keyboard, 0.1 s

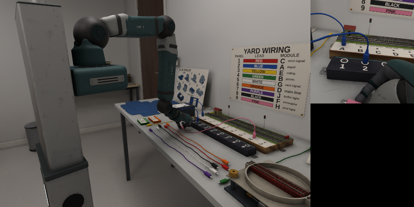R 137 402 1042, -4 83 55, 100 0 8, 2, tips 15 35 124, 16 60 126, 6 44 73. Base. Camera 417, -1 24 97, 100 4 0

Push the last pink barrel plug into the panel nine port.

> f1 i5 e3 x1
